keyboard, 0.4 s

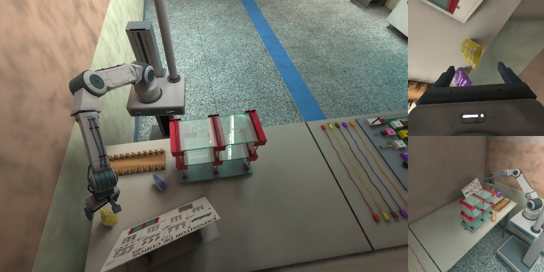R -433 811 150, -38 89 -24, -54 -42 -73, 102. Base. Camera 1825, -1 85 53, 100 1 0

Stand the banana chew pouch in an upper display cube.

> d20 f12 w10 i11 q13 j22
